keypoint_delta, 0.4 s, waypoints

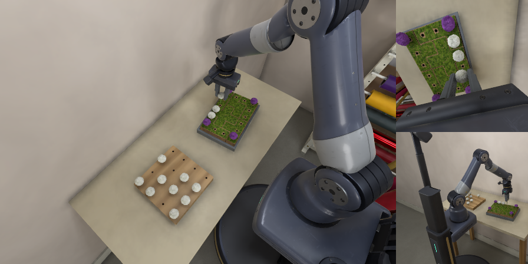R 93 652 571, 0 100 -1, -86 0 52, 28. Base. Camera 770, -1 86 52, 100 1 0

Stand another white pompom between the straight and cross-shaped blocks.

R500516503493500507508500498 B500500500
